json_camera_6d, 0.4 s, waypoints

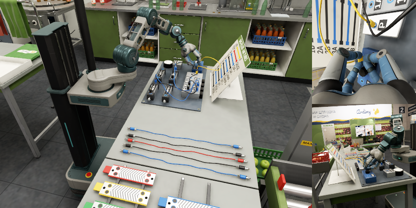R 285 -273 1498, 59 79 16, -38 10 92, 10, tips 0 -20 156, 9 0 151, 0 9 151, -18 0 156. Base. Camera 1584, -1 -81 -59
{"arm": {"position": [0.285, -0.273, 1.498], "rotation": [-0.714, 0.602, -0.359, -0.378, 0.101, 0.920], "gripper": 0.010, "thumb": [0.000, -0.020, 0.156], "index": [0.009, 0.000, 0.151], "middle": [0.000, 0.009, 0.151], "ring": [-0.018, 0.000, 0.156]}, "base": [0.000, 0.000, 0.000]}

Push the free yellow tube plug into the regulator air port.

{"arm": {"position": [0.289, -0.269, 1.493], "rotation": [-0.719, 0.598, -0.355, -0.377, 0.094, 0.922], "gripper": 0.000, "thumb": [0.001, -0.004, 0.148], "index": [-0.004, 0.000, 0.143], "middle": [0.000, -0.003, 0.143], "ring": [0.004, -0.004, 0.143]}, "base": [0.000, 0.000, 0.000]}
